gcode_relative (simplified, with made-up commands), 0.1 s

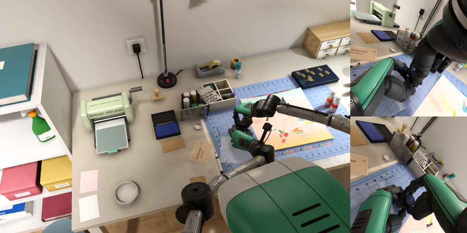R 665 -161 64, 0 0 -100, 93 37 0, 19, tips 1 29 122, 24 57 124, 7 68 126, -10 43 56, -22 42 51. L 664 -165 33, 75 -40 -52, -47 -88 -2, 22, tips 14 -28 124, 25 -65 125, 6 -66 125, -10 -43 56, -22 -41 51. Camera -58 219 1052, 65 -9 -76, -22 -97 -7

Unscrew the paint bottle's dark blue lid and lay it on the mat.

T1 G91 G1 X0.0 Y-0.1 Z0.0 A0.0 B0.0 C5.8 S6.3
T1 M100 (thumb) 2.8 -7.8 3.6
T1 M100 (index) 1.0 4.2 1.3
T1 M100 (middle) -0.1 3.6 1.0
T1 M100 (ring) 0.1 0.4 -1.3
T2 G91 G1 X0.0 Y-0.1 Z0.0 A0.0 B0.0 C0.0 S6.8
